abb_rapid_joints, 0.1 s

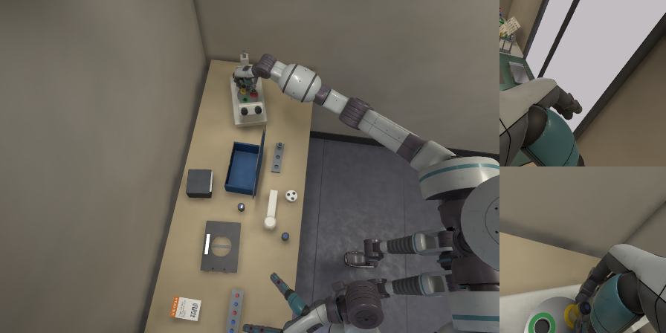R joints 63 50 -7 49 35 -61 9, 781 -846 106, 1 0 -100, 82 -57 1, 7, tips 16 38 154, 28 75 155, 9 55 88. L joints 83 35 -29 133 20 -115 120, 690 180 578, 78 -42 -47, -47 -88 1, 119, tips 21 14 152, 30 -130 154, 6 -130 154. Torso joints 493. Base. Camera 709 177 1518, 2 -38 -92, -100 -2 -2
T_ROB_R: MoveAbsJ [63.4,50.1,-6.9,48.8,35.1,-60.6,9.2], vmax, fine, tool0;
T_ROB_R: g_MoveTo 6.6;
T_ROB_R: Set_thumb [16.0,38.2,153.7];
T_ROB_R: Set_index [28.2,75.0,154.7];
T_ROB_R: Set_middle [8.9,55.4,87.7];
T_ROB_L: MoveAbsJ [82.8,35.0,-28.9,133.1,19.6,-114.7,120.1], vmax, fine, tool0;
T_ROB_L: g_MoveTo 119.0;
T_ROB_L: Set_thumb [21.4,13.6,151.9];
T_ROB_L: Set_index [29.9,-129.7,153.6];
T_ROB_L: Set_middle [5.8,-130.2,154.5];
Set_torso [493.0];
Set_base [0.0,0.0,0.0];

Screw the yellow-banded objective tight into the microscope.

T_ROB_R: MoveAbsJ [63.4,50.1,-7.0,48.9,35.0,-60.7,9.3], vmax, fine, tool0;
T_ROB_R: g_MoveTo 0.5;
T_ROB_R: Set_thumb [24.0,43.7,151.7];
T_ROB_R: Set_index [24.6,71.3,153.2];
T_ROB_R: Set_middle [8.9,55.4,87.8];
T_ROB_L: MoveAbsJ [82.7,35.0,-28.9,133.1,19.7,-114.6,120.1], vmax, fine, tool0;
